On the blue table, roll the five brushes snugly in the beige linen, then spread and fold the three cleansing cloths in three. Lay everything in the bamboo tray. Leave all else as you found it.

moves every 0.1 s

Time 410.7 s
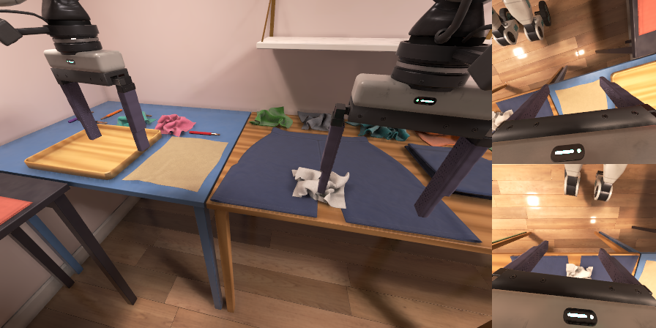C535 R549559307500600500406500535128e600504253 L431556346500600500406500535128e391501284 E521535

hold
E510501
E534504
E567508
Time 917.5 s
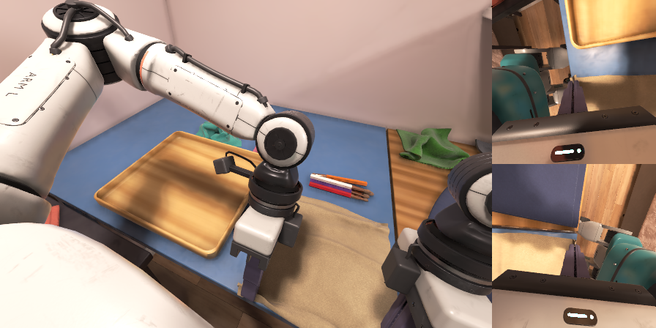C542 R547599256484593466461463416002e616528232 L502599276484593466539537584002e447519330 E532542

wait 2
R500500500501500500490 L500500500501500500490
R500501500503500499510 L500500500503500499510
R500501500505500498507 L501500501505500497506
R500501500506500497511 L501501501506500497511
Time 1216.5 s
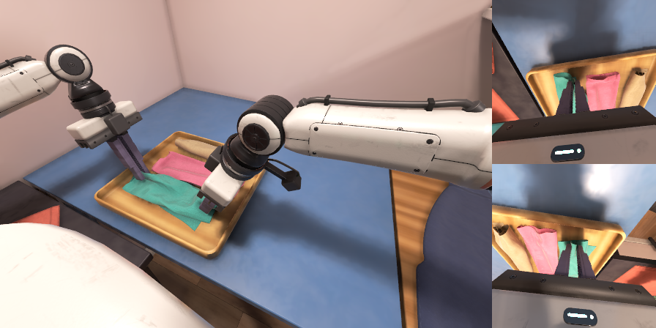C542 R479595319458588520458500409016e570524265 L435596341522597490542500591007e377544288 E532542

L501500502
R501500502 L501500503
R502500504 L502500504
R502500505 L503500505
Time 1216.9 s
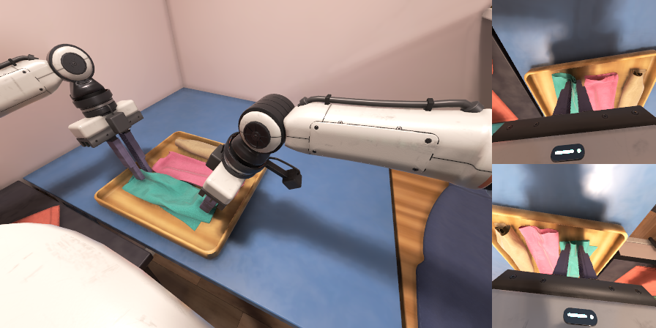C542 R480595320458588520458500409020e570525266 L435596342522597490542500591014e377544289 E532542

R502499504 L503499506
R502499504500500500503 L503499506
R502499505 L503499506
R502499504500500500504 L503499506500500500503
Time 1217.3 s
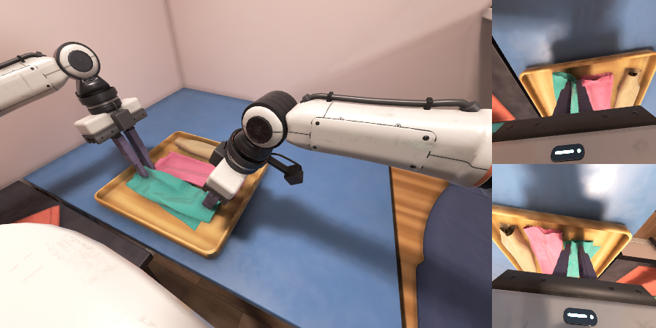C542 R481595322458588520458500409020e570526266 L437595345522597490542500591014e379542292 E532542

R501497502 L502496505
R501494500500500500506 L501493503500500500506
R501492498 L500490501
R501490497500500500503 L500489500500500500506
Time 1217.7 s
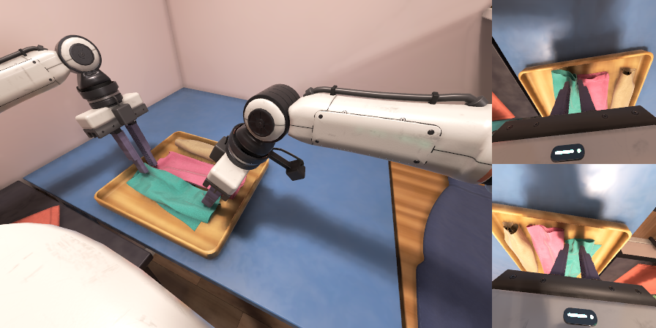C542 R481593322458588520458500409026e571525265 L437593346522597490542500591020e379542293 E532542

R501489496 L500489500
R501490496 L500489499
R500492497 L500490499
R500494498 L500493500
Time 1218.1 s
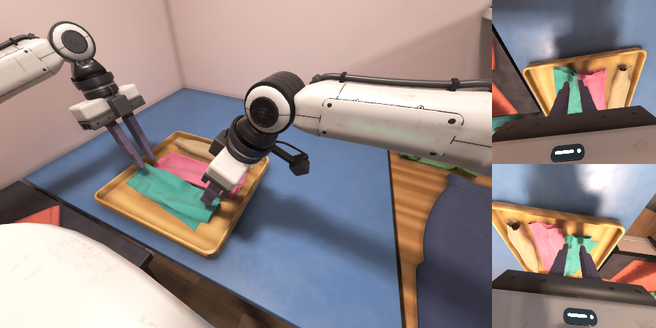C542 R481588320458588520458500409029e572522265 L437588346522597490542500591023e380541294 E532542

R500497499 L500496500
R500499499 L500499500500500500503
hold
hold
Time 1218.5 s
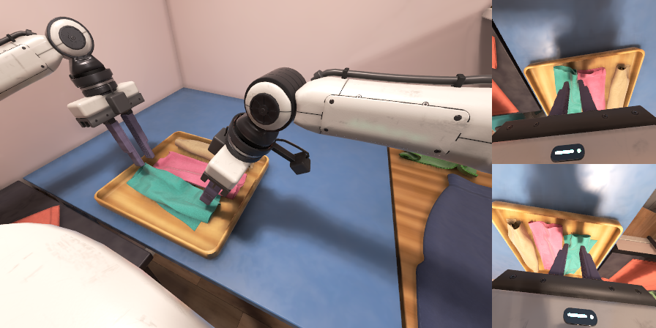C542 R481588320458588520458500409029e572522264 L437587346522597490542500591023e380541294 E532542

hold
hold
hold
hold
R497501499500500500497e497497500 L499501500501500502495
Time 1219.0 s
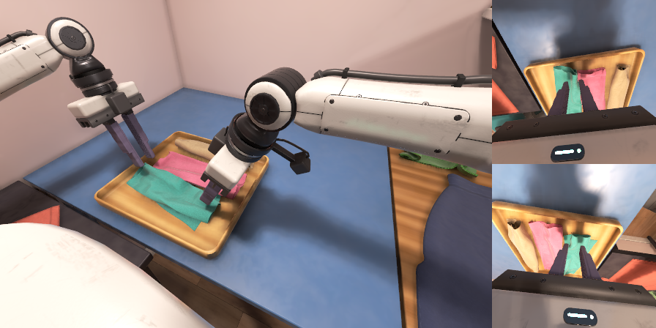C542 R481588320458588520458500409029e572522264 L437587346522597490542500591026e380541294 E532542

R493503498e494497501 L497503501502500504500
R491505496 L496506501503500506493
R490507496500500500493 L495509501504500508500
R491509496 L496510501503500508493
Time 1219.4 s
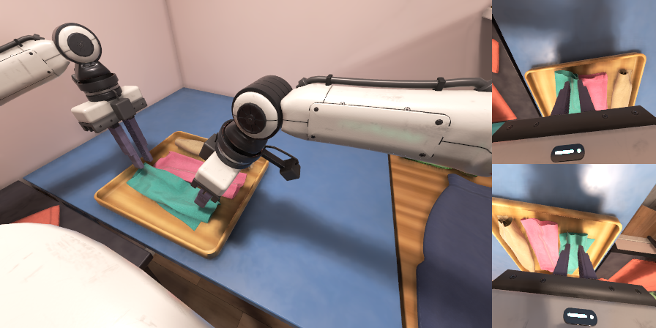C542 R477590318458588520458500409019e569521265 L435590347512599495542500591016e380541294 E532542

R494509498500500500493 L497510501502500506493
R497509499 L499511501502500504493
R499509500500500500495 L500511500502500503496
R500508500 L499510500501500503497
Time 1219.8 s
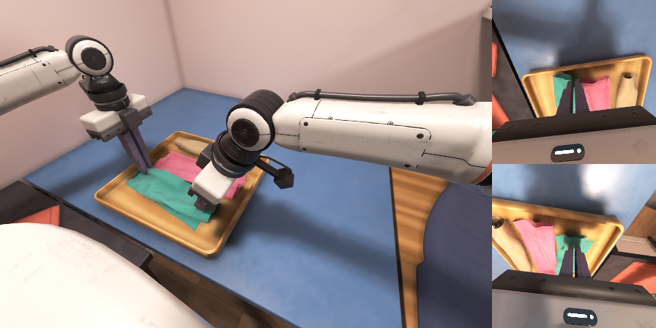C542 R476594318458588520458500409005e568523266 L435595347505600497542500591000e380541295 E532542

R500507500500500500497 L499509500501500502500
R500506500 L500507501501500501500
R500504500 L500505500501500501500
hold
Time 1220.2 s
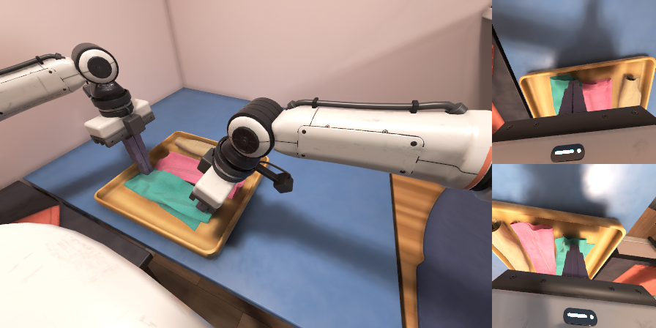C542 R476596318458588520458500409000e568525266 L435597347503600499542500591000e380541295 E532542

L500501500
hold
R500500500
hold
R500497500 L500497500
R501492500 L500494500499500499500
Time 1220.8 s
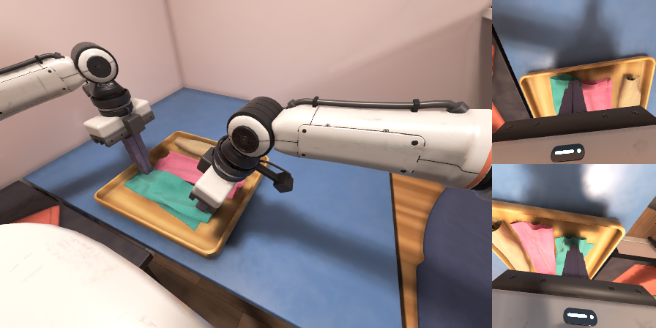C542 R476595318458588520458500409000e568524266 L435596347503600499542500591000e380541295 E532542

R502487499 L500489500
R504483498e504488496 L501485500499500499500
R509481496500501499500 L503482500499500498500
R515479495499502499508 L505480499499499497508
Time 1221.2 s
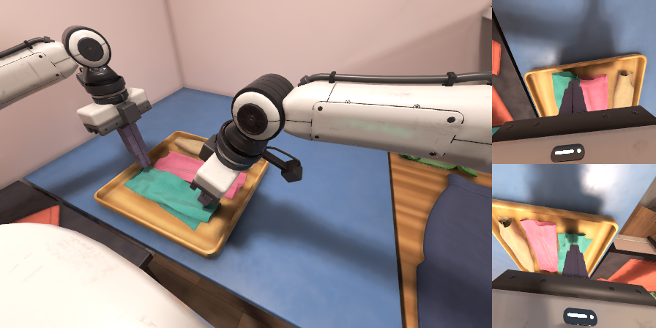C542 R479587317459589520457501410000e570520264 L435589347506600497542500591000e381540296 E532542

R525477492498504498500 L508477498499498497500
R535477488498505496513 L512474497499497497513
R542476486497506495500e526478481 L515473497498497497500
R546476485496507495519e527479478 L515473497498497496512
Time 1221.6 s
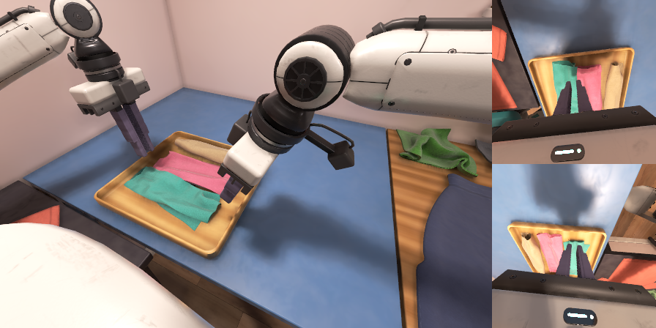C542 R495577312465592521449500414019e580512258 L441578346511599495538500592020e383538299 E532542

R548477485497507495500e528482476 L515475497498497496500
R549479485496508495504e527484475 L515477497499497497500
R550483485495511496500e526486474 L513481498499497498500
R551487485495513496503e526490473 L510486498499497498504
